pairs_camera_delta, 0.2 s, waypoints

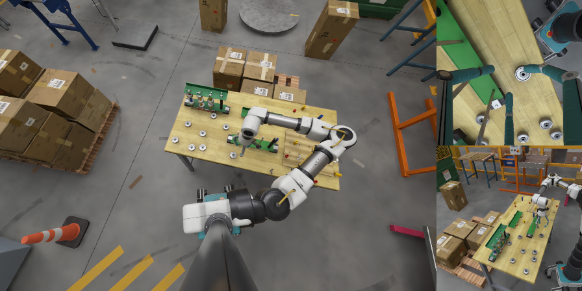R 150 19 995, 0 36 93, -94 31 -12, 61, tips 0 -37 199, 32 19 200, -32 18 199. Base. Camera 1046, 0 -36 -93

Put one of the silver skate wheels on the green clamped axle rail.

position x=-37 y=+25 z=+41 rotation rx=+0.4 ry=-0.9 rz=-2.1 grip=+1 thumb thumb_x=+0 thumb_y=+0 thumb_z=+0 index index_x=+1 index_y=+0 index_z=+0 middle middle_x=+0 middle_y=+0 middle_z=+0 | base forward=+0 left=+0 turn_left=+0.0
